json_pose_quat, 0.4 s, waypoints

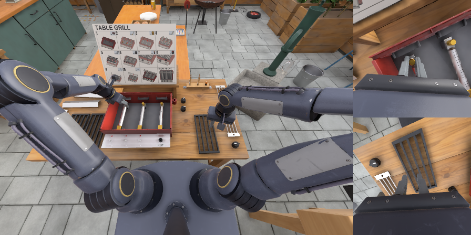R 333 -199 951, 0 0 -100, 26 97 0, 24. L 533 317 902, 29 -18 -94, -50 -86 0, 15. Base. Camera 42 -1 1504, 53 -1 -85, -2 -100 0
{"right": {"position": [0.333, -0.199, 0.951], "rotation": [0.000, 0.132, 0.991, -0.001], "gripper": 0.024}, "left": {"position": [0.533, 0.317, 0.902], "rotation": [0.048, 0.951, -0.257, 0.167], "gripper": 0.015}, "base": [0.000, 0.000, 0.000]}

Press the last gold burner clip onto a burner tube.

{"left": {"position": [0.533, 0.317, 0.889], "rotation": [0.047, 0.951, -0.256, 0.167], "gripper": 0.000}}
